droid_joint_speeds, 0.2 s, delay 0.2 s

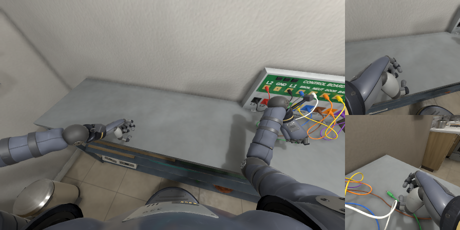R joints 26 15 30 83 -56 -112 129, 380 -626 76, 7 -61 -79, -99 -12 0, 14, tips 17 27 106, 17 67 108, 6 43 74, -10 40 66, -21 39 60. L joints 75 78 -107 128 51 -20 70, 412 182 89, -10 -56 -82, -98 18 0, 13, tips 17 -27 107, 17 -67 107, 7 -44 74, -10 -40 66, -22 -39 60. Torso joints 752. Base. Head -2 52. Camera 125 -3 597, 62 -2 -79, -3 -100 0

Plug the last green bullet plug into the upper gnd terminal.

[0.12, -0.09, 0.27, -0.18, -0.19, 0.27, 0.02, 0.85, 0.000, 0.000, 0.000, 0.000, 0.000, 0.000, 0.000, 0.000, 0.000, 0.000, 0.000, 0.000, 0.000, 0.000, 0.000, 0.00, 0.00, 0.00, 0.00, 0.01, 0.01, -0.01, 0.86, 0.000, 0.000, 0.000, 0.000, 0.000, 0.000, 0.000, 0.000, 0.000, 0.000, 0.000, 0.000, 0.000, 0.000, 0.000, 0.000, 0.000, 0.000, 0.00, 0.00, 0.00]
